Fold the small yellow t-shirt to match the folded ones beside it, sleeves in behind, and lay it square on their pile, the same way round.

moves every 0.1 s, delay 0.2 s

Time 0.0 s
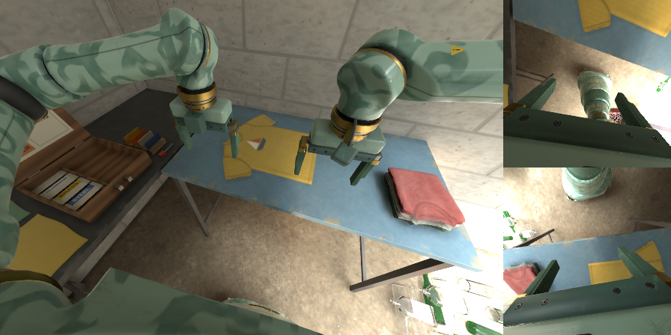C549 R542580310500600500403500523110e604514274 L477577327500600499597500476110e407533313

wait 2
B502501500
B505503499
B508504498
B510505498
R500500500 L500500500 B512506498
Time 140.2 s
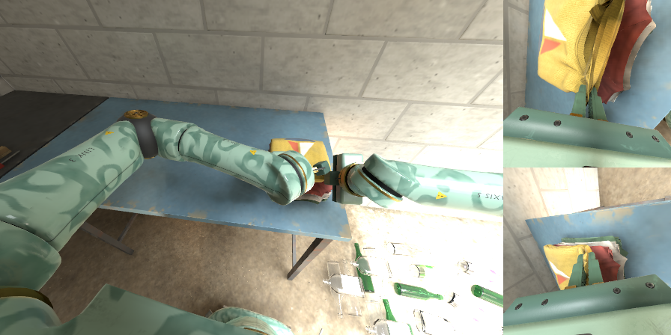C549 R556603326502578563498563422007e619544262 L521602327511578562498563422007e447556317

R500499494498499500500 L499499495498500500500
R500499494498499500500 L499498494
R500499495498500500500 L500498495498500500500
R500499495 L500498496498500500500
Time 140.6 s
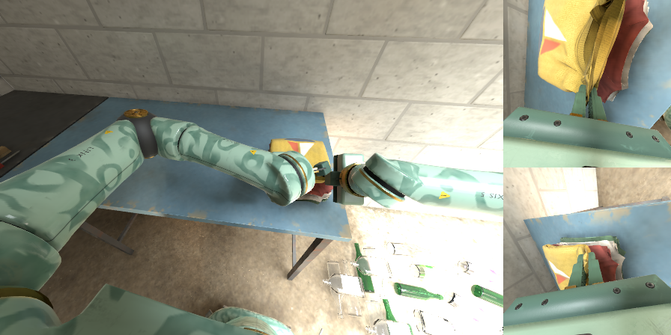C549 R556602324501579561499561421007e620543261 L521602326511579561498561421007e447555317

L499499497
hold
R500499499
hold
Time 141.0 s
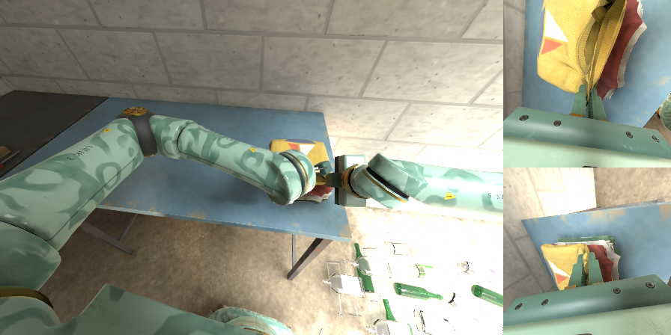C549 R556602323501580560498560420007e620543261 L521601325511580560498560420007e447555318

R500499500
R500499501499500500500 L500499501
R500499502499500500506 L500498502499500500506
R500498503 L500498503
R500497502500500500506 L500498503500500499506
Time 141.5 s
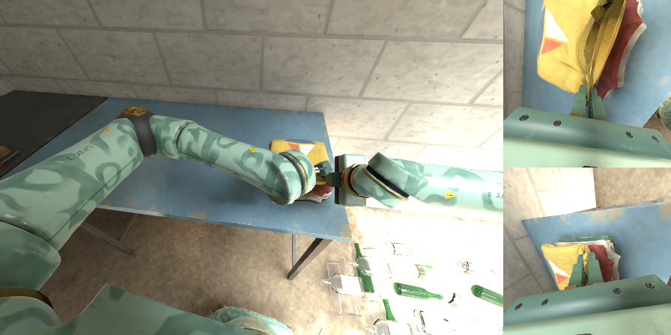C549 R556602323501581559498559419007e620543261 L521601325511580559498560420008e447555318

R500498501 L500498501
R500498501499500500507 L500498500499500500507
R499497501 L500497500
R499497500 L500497500
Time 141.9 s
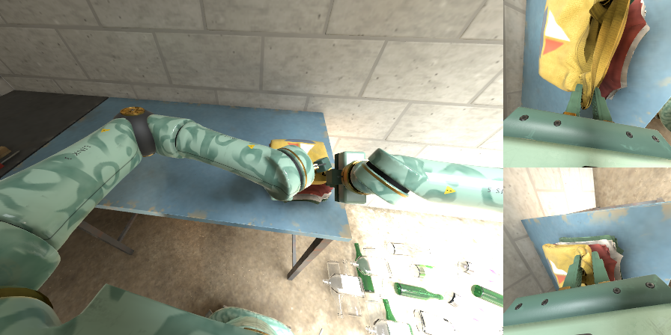C549 R556601324501581559498559419026e620542261 L521600326512580559498559419026e446554318

R500498497499500500500 L499497498499500500500
R500498495 L499497495
R500497493499500500500 L500498493499500500500
R500497490498500500500 L500498491499500500500
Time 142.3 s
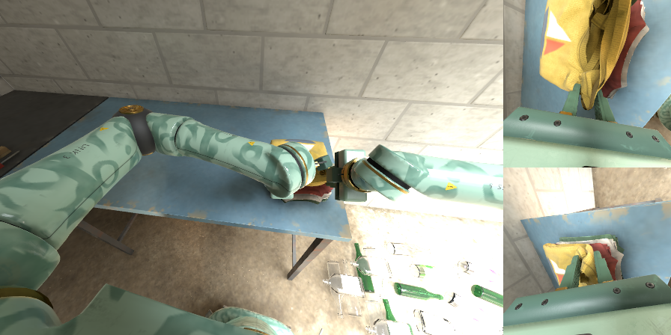C549 R556600324501582557498557418026e620542261 L521599325511581557498558418026e446553318

R500497488 L499497488498500500500
R500497487499500500500 L498497486
R499497486498500500500 L498497486499500500500
R500497486498500499503 L499496486498500500503
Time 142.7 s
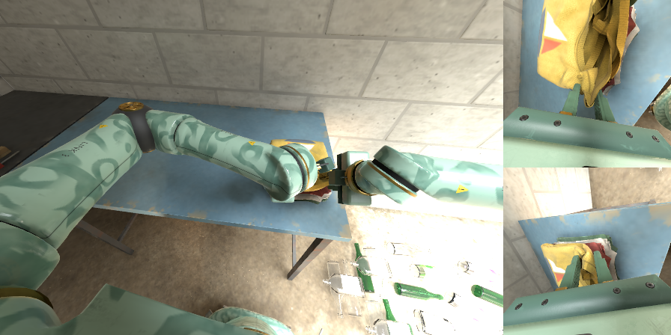C549 R556599320501583556498556417026e621541260 L521598321511582556498556417026e447551318

R500496487e503493497 L499495487
R500495488498500500500 L499495488498500501503
R501494488495500500500 L498494488496500501500
R501493488493500500504 L498493488493500500500e500496500
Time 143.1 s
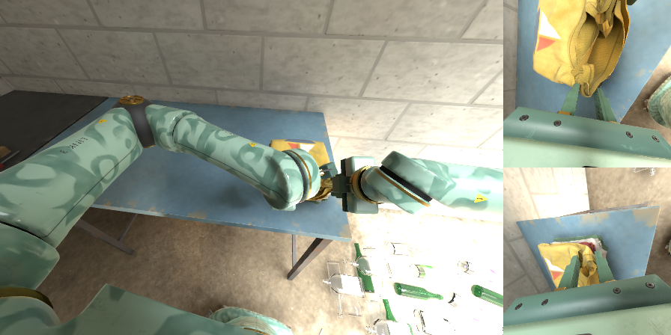C549 R556598314501584554499554416029e622538258 L520596315511583554498555416030e449548318

R501492489493500500500 L497492489492500500500
R502490489493500501500 L496491490493500500504
R503488489493500501500 L496488490493500500500
R504487489493500500503 L495487490493500500500
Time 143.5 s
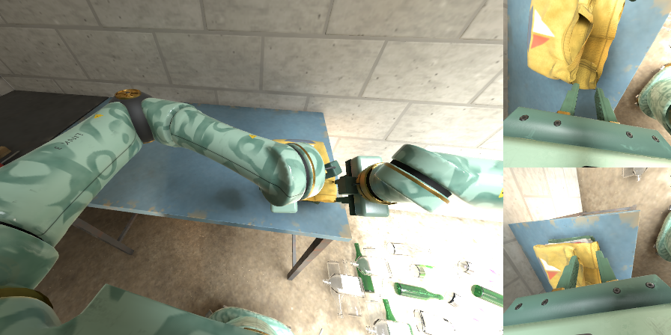C549 R557594309501589546498546411033e623535257 L519593310511588545498546411034e448545319

R504486490493500500500 L494486490493500500500
R504486490493500500500 L494486490493500501504
R504485491493500500500 L495485491494500501500
R505484491493500500504 L495484491494500500500
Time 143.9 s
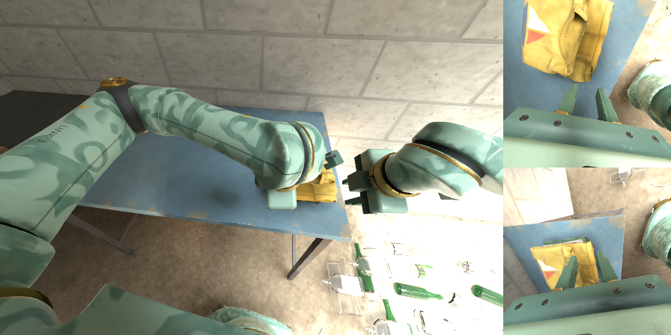C549 R559589304501593536498536407036e624531255 L517587306511593536498536407038e446540319

R505484491494500500500 L494484492494500500500
R504485492495500500500 L494486493494500500500e493493500
R502491495497499500500 L496491495e496498500
hold
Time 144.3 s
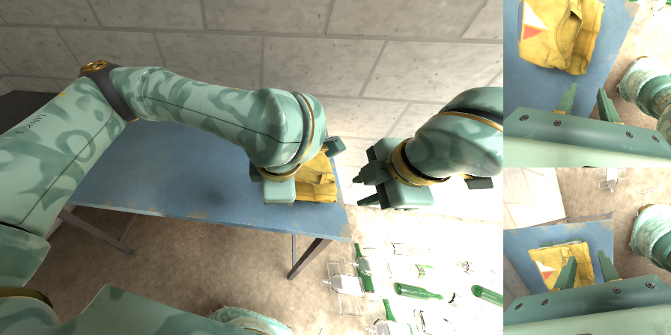C549 R561582301500596527498527404040e625527252 L514581302511596527498528404038e443535319

hold
R500500499
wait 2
B501500502
B505500507
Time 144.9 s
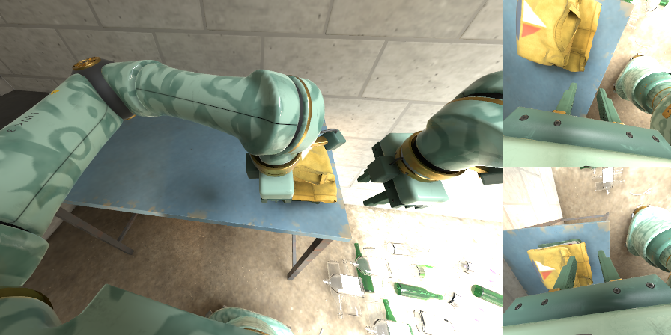C549 R561580300500597525499525403040e625527252 L514579302511596525498526403038e443535319

B511500513
L500500501 B516500519
B519500524
B519500525
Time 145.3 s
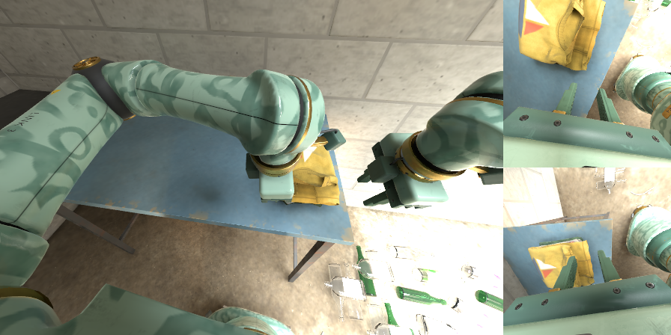C549 R561580300500597525499525403040e625527255 L514579302511596526498526403038e442535320

B518500524
B515500520
B511500514
B506501507
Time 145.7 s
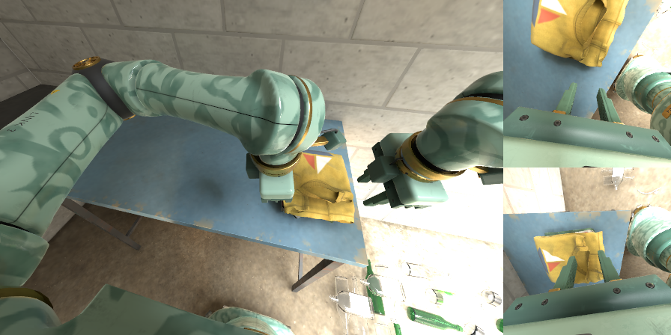C549 R561580300500597525499525403040e625527253 L514579302511596525498526403038e442534319

hold
hold
hold
hold
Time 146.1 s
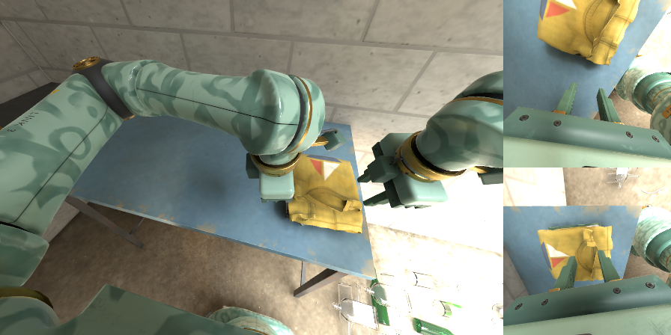C549 R561580300500597525499525403040e625527252 L514579302511596525498526403038e443535319

hold
hold
R500499504
R499500510499501500500
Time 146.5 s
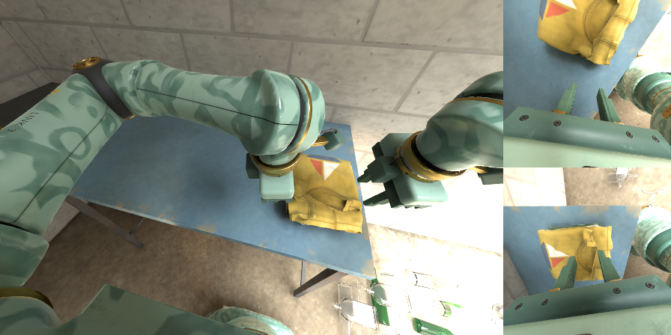C549 R561580300500597525499525403040e625527252 L514579302511596525498526403038e443535319

R499500515498501500500
R499500517497501500500
R499500519497502500500
R498500522498502501500
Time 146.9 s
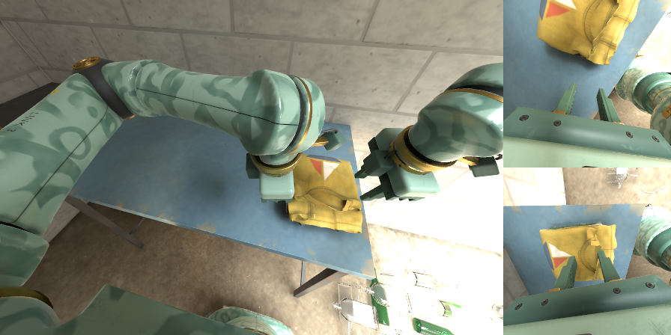C549 R561580305501597523497523403040e623527256 L514579302511596525498526403038e443534319

R497500524497503501500
R498501526497503500497
R498502526497502500500
R497502526496503500500
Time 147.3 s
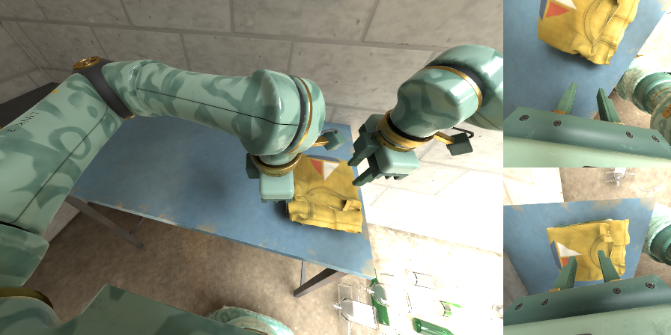C549 R560581315501598518493518402040e617527263 L514579302511596525498526403038e443534319

R496502525496503500500
R496502525497503501500
R496503523497503501500
R496504521496503500500
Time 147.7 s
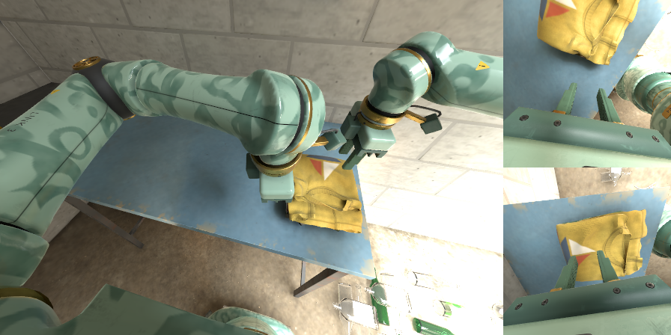C549 R559582327501599511490511401037e609527271 L514579302511596525498526403038e443534319

R496504520497502500500
R496506518497502500500
R497510515498502500500
R497513513498501501500
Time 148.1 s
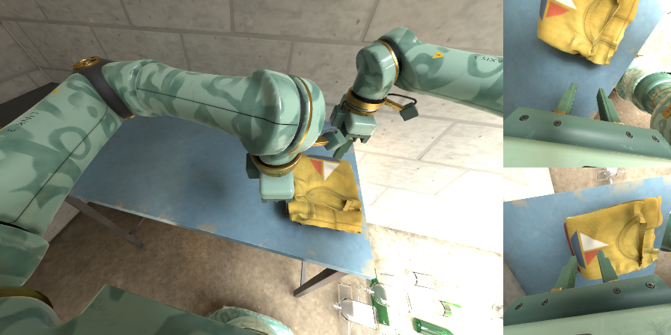C549 R558584336501600505485505401037e601528277 L514579302511596525498526403038e443534319

R497513511498501501500
R496514509
R497512507499500500500
R498509504
